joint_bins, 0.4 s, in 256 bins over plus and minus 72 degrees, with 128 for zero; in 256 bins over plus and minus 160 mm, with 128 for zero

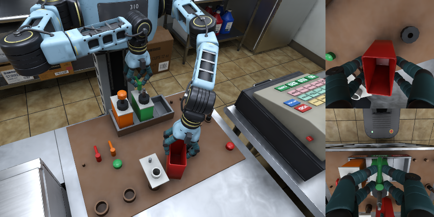R joints 95 26 -85 124 98 -94 9, 315 -29 185, 0 0 -100, 1 100 0, 4, tips 18 -10 129, 19 10 129, -19 14 130, -19 -15 130. L joints 92 -1 -104 40 -73 74 97, 606 -4 107, 4 -17 -99, 52 85 -12, 52, tips 18 34 131, 19 -34 131, -19 -34 131, -19 34 131. Torso joints 690. Base. Camera 862 -257 703, -55 36 -75, 46 88 9

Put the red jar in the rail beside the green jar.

126 128 126 129 125 130 128 0 128 128 128 128 128 128 128 128 128 128 128 128 128 128 128 128 128 128 128 79 128 114 124 128 148 118 128 148 118 128 108 118 128 128 128 128
